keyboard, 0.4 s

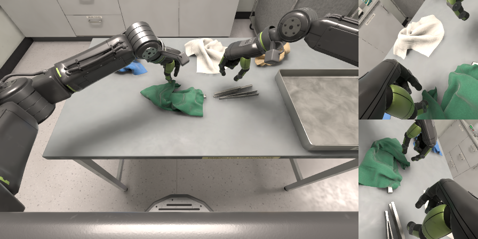R 171 419 437, -1 100 1, -87 -1 50, 17, tips 15 24 124, 15 69 125, 6 44 74, -10 40 66, -22 39 59. L -23 448 459, 1 100 0, -48 0 -88, 10, tips 15 -28 124, 15 -65 126, 7 -43 74, -10 -40 66, -22 -40 59. Base. Head 0 58. Camera 1327, 0 85 53, 100 0 0

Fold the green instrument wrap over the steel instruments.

R> d11 f1 w3 L> d20 f12 w5 q4
